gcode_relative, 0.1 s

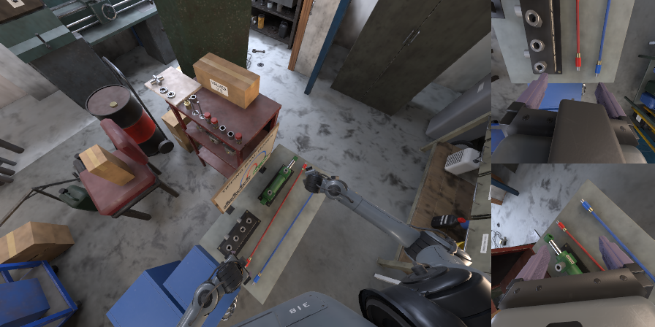R 388 -450 217, 29 -45 -84, -95 -1 -32, 94. L 139 32 197, 0 -14 -99, -91 -40 5, 94. Base. Camera 218 -20 1028, 40 -14 -90, -33 -95 0

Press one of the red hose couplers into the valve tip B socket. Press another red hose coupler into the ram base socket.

M100 (base) 7.1 -9.7 2.1
